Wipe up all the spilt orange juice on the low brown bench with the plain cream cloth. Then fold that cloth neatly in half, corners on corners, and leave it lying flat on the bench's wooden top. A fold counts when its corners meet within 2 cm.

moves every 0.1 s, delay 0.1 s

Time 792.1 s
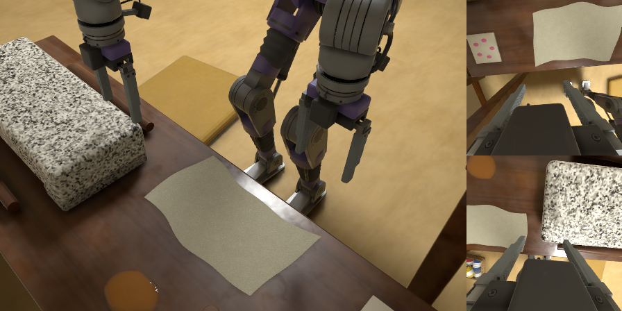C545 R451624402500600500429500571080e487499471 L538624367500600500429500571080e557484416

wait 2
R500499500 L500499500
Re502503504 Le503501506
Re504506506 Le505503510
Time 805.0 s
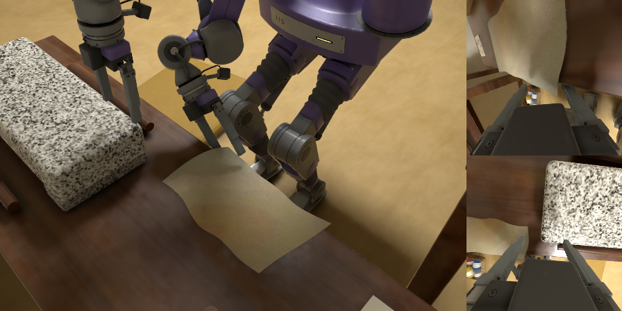C545 R451624402500600500429500571080e495520486 L501665412548574453448567552072e520539449

L500500500500500500460
L500500500500500500460
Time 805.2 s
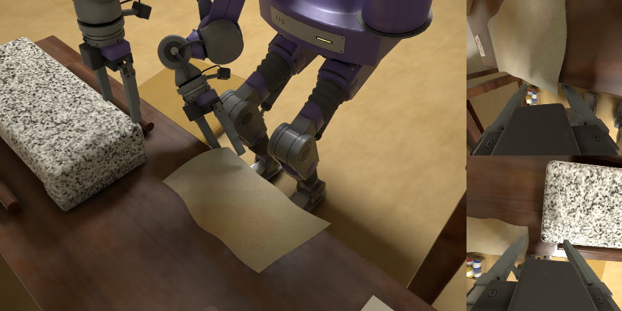C545 R451624402500600500429500571080e495520486 L501665412548574453448567553072e520539449

L500500500500500500460
L500500500500500500460
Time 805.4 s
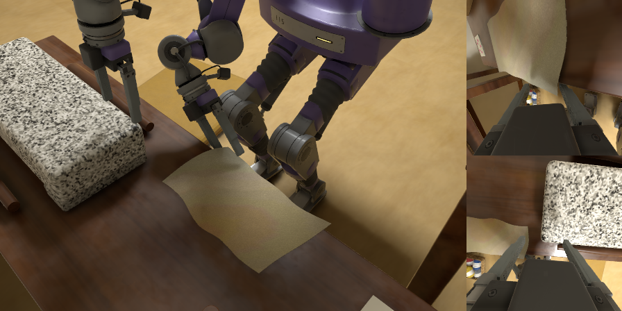C545 R451624402500600500429500571080e495520486 L501665412548574453448567552048e520539449

L500500500500500500460
hold
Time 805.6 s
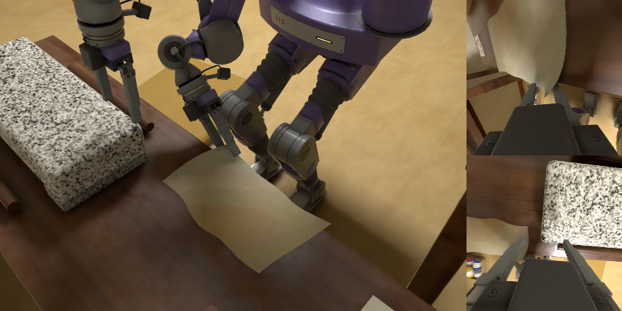C545 R451624402500600500429500571080e495520486 L501665412548574453448567552012e520539449

hold
hold
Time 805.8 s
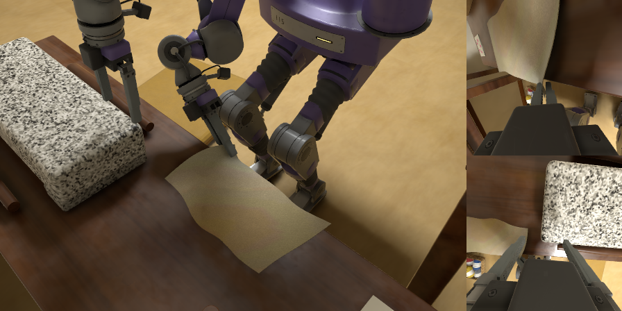C545 R451624402500600500429500571080e495520486 L502664412548574453448567552002e520538449

hold
R501500500 L499500499
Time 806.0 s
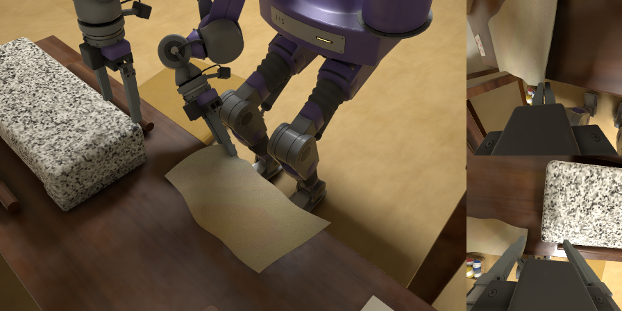C545 R451624402500600500429500571080e495520486 L502664412548574453448567552002e520538449

R504502499498501499500 L502490497502501502500
R508504498495502497494 L505479494503500504500
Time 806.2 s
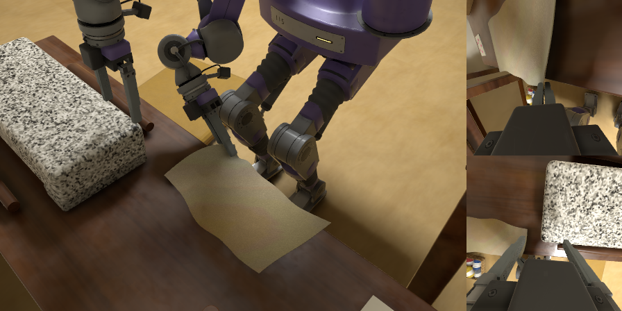C545 R451624402500600500429500571080e495520486 L501664412548574453447567553002e521536449

R513506498491503495500 L508472492504500505500
R518507497488503493490 L509471491505500505500
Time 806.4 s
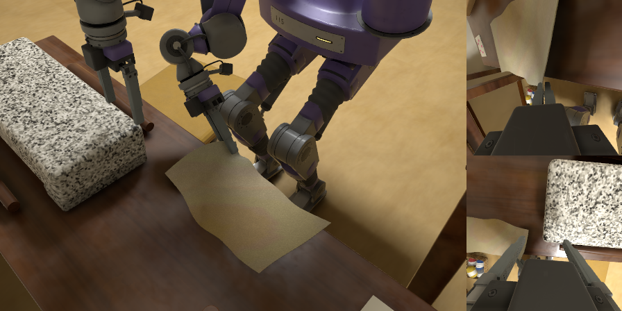C545 R453625401503600495431506572079e495518488 L503658410545577455445564554002e526529449

R520508496487503492500 L511471490506500506500
R521509495487504492496 L512473489508500508500
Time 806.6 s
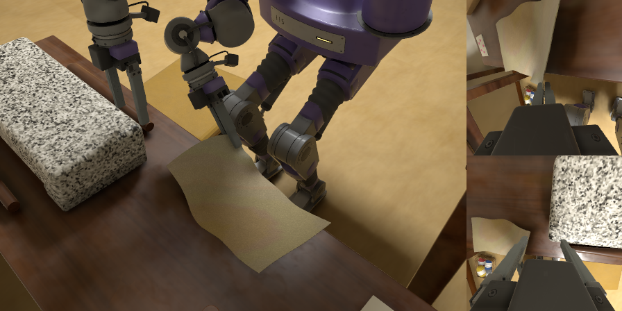C545 R457627401508599485433516572070e496516490 L505652408542581458443559557002e533522448

R521509496486504491500 L513475486509501509500
R521508496486504491495 L515478485510500510500
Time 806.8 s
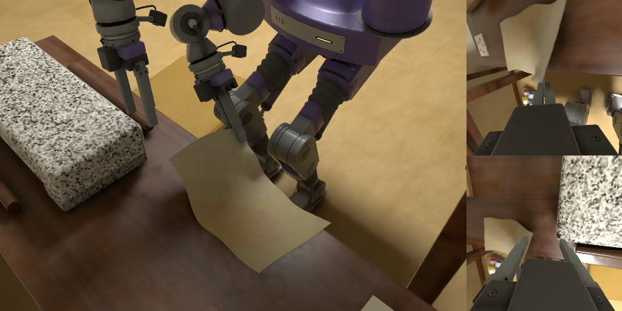C545 R463629399515595473437530572066e496515491 L508645405535587465439550562002e541515448

R521508496486504491500 L514483486510500510500
R521508496486504492497 L511488488508500509500
